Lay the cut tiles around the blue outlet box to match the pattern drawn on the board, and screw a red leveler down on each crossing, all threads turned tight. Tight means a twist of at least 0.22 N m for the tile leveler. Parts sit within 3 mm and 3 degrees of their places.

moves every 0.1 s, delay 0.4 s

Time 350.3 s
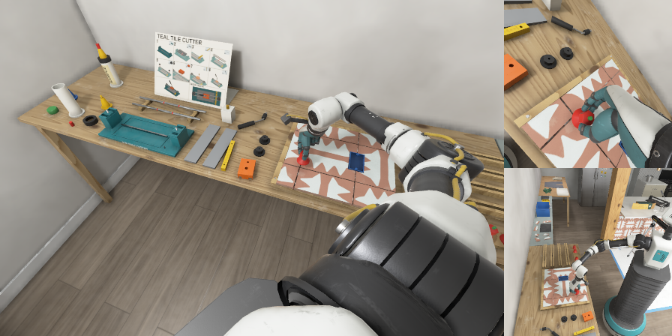C550 R546654396500596472501528596024t515527624i524565625m507567625r490543556l478542551e585583318 E460550

Ri499495499
hold
R498500500m499494498
R496503500t501511497
R495506500
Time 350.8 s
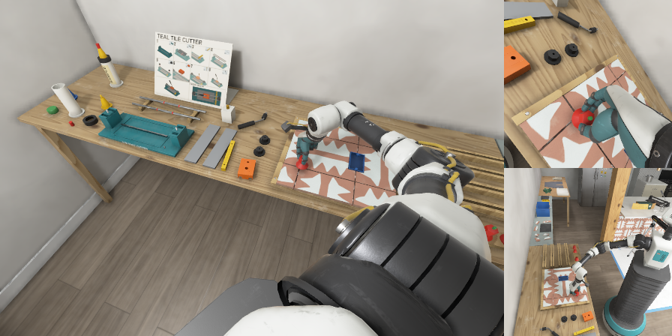C550 R546659395501596472496528596024t515527624i524565625m507567625r490543556l478542551e584586317 E460550

R496506500499500500500i499495498
R498505501499510500500m500493498
R500501501500527500500
R502498501501542500500t501513497m501495498
R503498500500552500500t501514497
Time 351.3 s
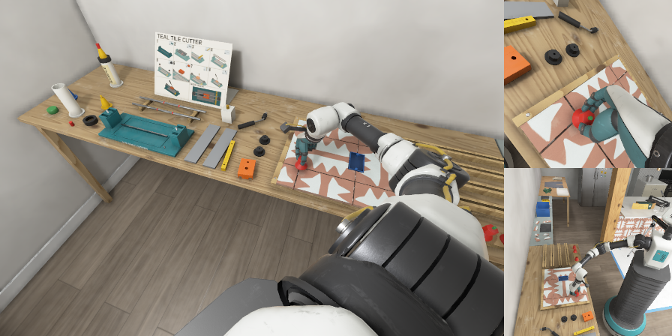C550 R545661396501596473496527596023t515528624i524565626m506567625r490543556l478542551e583588317 E460550

R504498499500557500500
R504498498500560499500
R504498497500560499500
R503498496500561500500
R503498496500561500500
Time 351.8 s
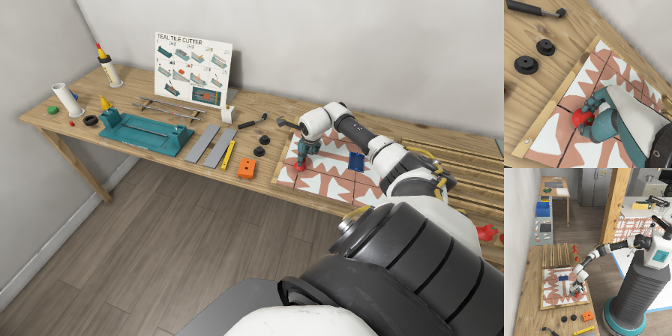C550 R545662396487596475542528586024t515526624i524563625m506566624r490543556l478542551e579591318 E460550

R502498495499560500500
R501498494499559500500
R500498494500559500500
R499498494500559499500
R498498494500560500500
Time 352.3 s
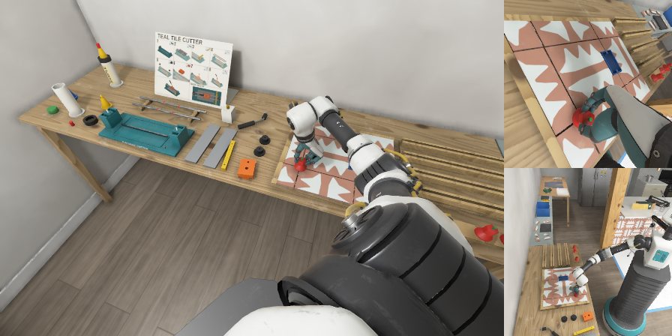C550 R547662396472596498596528507024t514527624i524563625m507567624r490543556l478542551e568596322 E460550

R497498495500560500500
R496498495500560500500
R495498496501559500500
R495498497501559500500
R495498498501560500500
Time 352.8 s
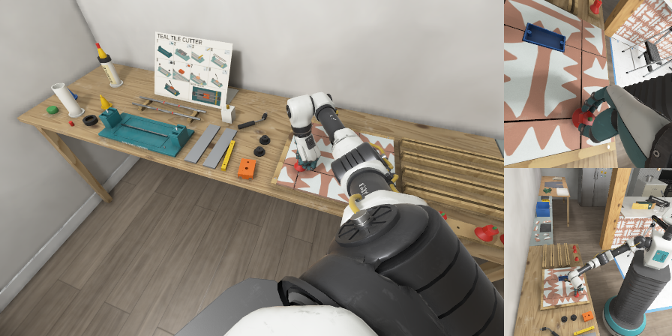C550 R547662395484596522555527421024t515527624i524564625m507567624r490543556l478542551e557594329 E460550

R495498499501560500500
R496498500501560500500
R496498501501559500500
R497498502502559500500
R498498503502558500500t500512497i499498500m500496500
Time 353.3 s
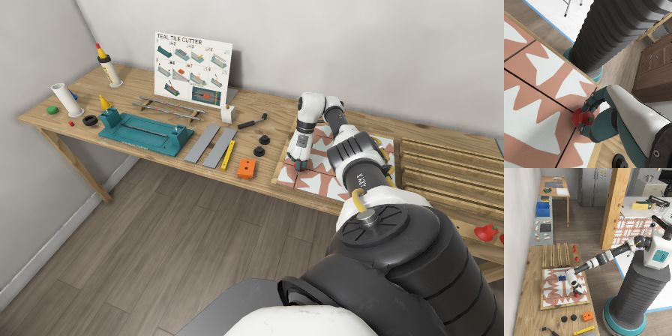C550 R546662394512596524461527412024t515527625i524564625m507567624r490543556l478542551e555590332 E460550

R499498503501556500500t500509498i499498500m500497500
R499498503501554500500t500510497m499496499
R500499503501552500500t499509498
R501498502501549500500t499510497
R502498502501547500500t499511497i499496499m500495499
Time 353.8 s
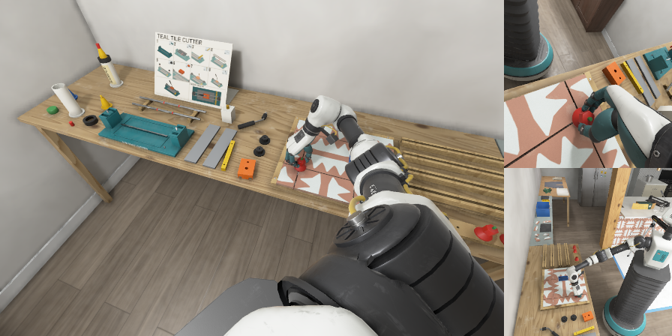C550 R545662395528596503405528488024t515527624i524564625m507567625r490543556l478542551e566594325 E460550

R502498502500544500500
R502498502500532499500t500505499i499498499m500498499
R502498501500515499500t500499500i500501500m500501500
R501498500t500497500i500503500m500503500
R501498499500499499500t500496500i500505500m500505500
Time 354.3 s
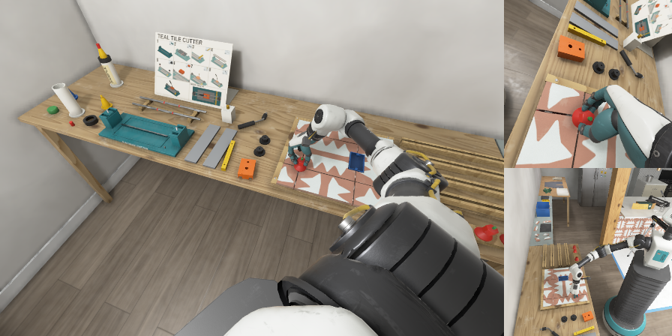C550 R545662395519596481430527566024t515527624i524565625m506567625r490543556l478542551e578592318 E460550

R500499499500487499500t499493500i500508500m500506500r500499502l500499501
R499499498500470499500t500495500i499508500m500503500r500498506l500499503
R498499497499458500500t500497500r500499505l500499503
R498498497499453500500i500501500r500499503l501499506
R497499496500451500500i500499500r500498504l501499505
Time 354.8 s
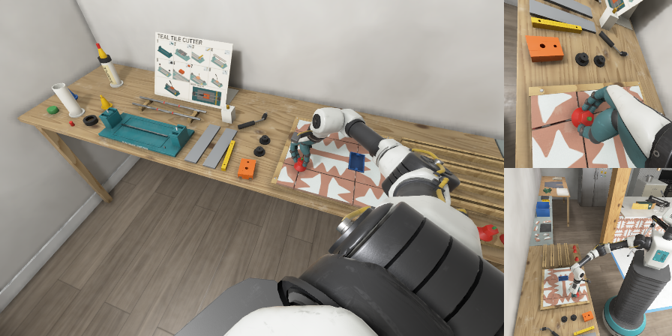C550 R546662396513596476451527583030t516524625i524568625m506570625r490543556l478542551e581590317 E460550

R498498496501449500500
R499498496500447499500r500499503
R500498497500445499500r500500502l500499501
R500498496500442500500
R501498496500441500500r500501501
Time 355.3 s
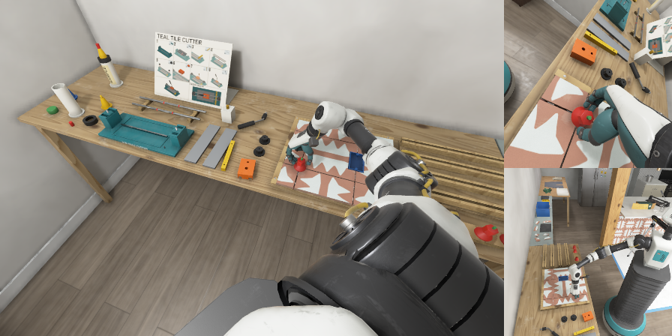C550 R545662395525596489410527534040t515519625i524575625m506573625r490540562l479540557e573593321 E460550

R501497496499439500500
R502498496499437499500
R502498496500436500500
R503498497500437500500
R504497498500438499500
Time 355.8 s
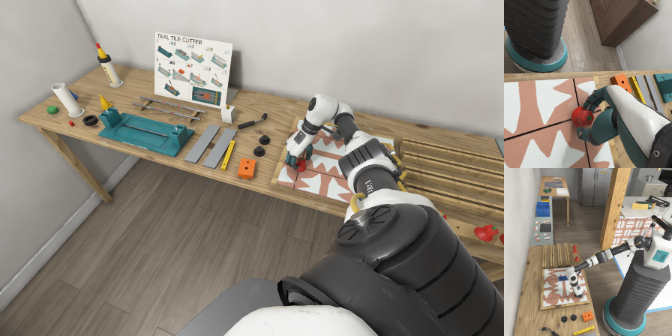C550 R546663395522596515420527447040t515519625i524574625m506573625r490540565l479539559e560592329 E460550

R504497499500437499500
R503498500500437500500
R502498500500437500500
R502498501500438500500
R501498501500438500500
